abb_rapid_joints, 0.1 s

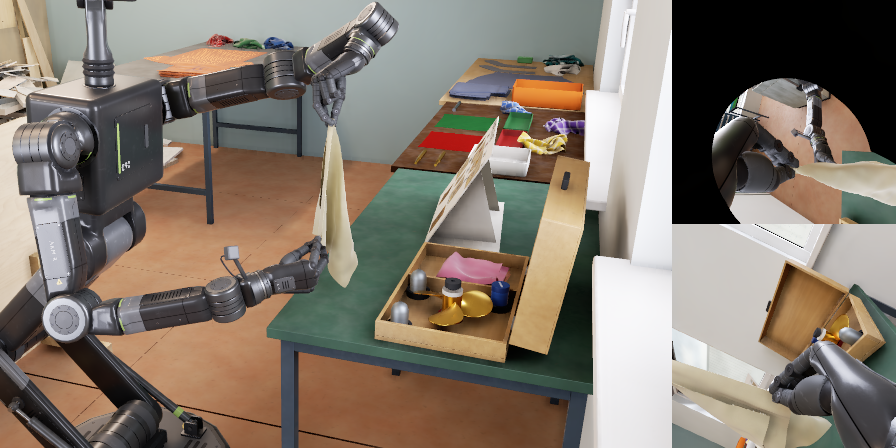R joints 11 13 -14 97 110 -26 11, 518 -59 958, 17 95 28, 99 -17 0, 0, tips 16 43 125, 25 48 125, 5 48 125, -10 42 56, -22 42 51. L joints 105 9 -62 40 123 -110 -98, 522 25 1201, 15 -32 -94, 80 60 -7, 0, tips 15 -43 125, 26 -49 125, 8 -50 126, -10 -43 56, -22 -42 51. Torso joints 283. Base. Camera 930 -1431 1556, -24 90 -36, 96 27 2
T_ROB_R: MoveAbsJ [11.4,13.1,-13.5,96.6,110.1,-26.4,10.8], vmax, fine, tool0;
T_ROB_R: g_MoveTo 0.0;
T_ROB_R: Set_thumb [16.1,42.9,125.3];
T_ROB_R: Set_index [25.4,47.7,124.9];
T_ROB_R: Set_middle [5.3,47.6,125.5];
T_ROB_R: Set_ring [-10.1,42.3,56.1];
T_ROB_R: Set_little [-21.8,41.6,51.2];
T_ROB_L: MoveAbsJ [105.3,8.8,-61.8,39.7,123.2,-109.9,-97.9], vmax, fine, tool0;
T_ROB_L: g_MoveTo 0.0;
T_ROB_L: Set_thumb [15.3,-43.3,124.8];
T_ROB_L: Set_index [25.9,-49.2,125.4];
T_ROB_L: Set_middle [7.9,-49.8,125.7];
T_ROB_L: Set_ring [-10.0,-42.9,55.8];
T_ROB_L: Set_little [-21.9,-41.5,50.6];
Set_torso [282.8];
Set_base [0.0,0.0,0.0];

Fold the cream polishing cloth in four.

T_ROB_R: Set_thumb [16.7,62.4,117.8];
T_ROB_R: Set_index [21.2,39.1,121.1];
T_ROB_R: Set_middle [5.0,38.8,120.5];
T_ROB_R: Set_ring [-10.3,42.8,55.6];
T_ROB_R: Set_little [-21.1,40.8,52.0];
T_ROB_L: Set_thumb [17.0,-62.5,117.1];
T_ROB_L: Set_index [20.6,-39.2,120.7];
T_ROB_L: Set_middle [5.0,-40.5,120.1];
T_ROB_L: Set_ring [-10.0,-42.5,55.9];
T_ROB_L: Set_little [-21.2,-40.8,51.2];
